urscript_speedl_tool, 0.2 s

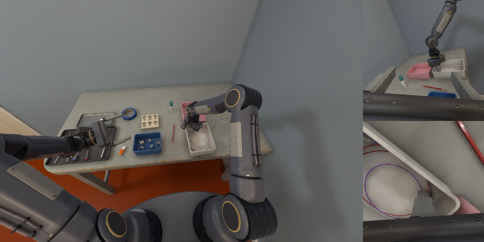R 73 742 520, 2 100 1, -78 1 63, 0. L -271 502 383, 86 7 50, 44 38 -81, 110. Base. Camera 1592, 0 77 64, 100 0 0

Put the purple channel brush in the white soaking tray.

speedl(in_tool([-0.018, 0.010, 0.028, 0.02, 0.06, 0.15]), a=5) # right
rq_move(255) # right
speedl(in_tool([0.001, 0.000, 0.001, 0.00, 0.00, 0.00]), a=5) # left
rq_move(0) # left
set_base([0.000, 0.000, 0.00])
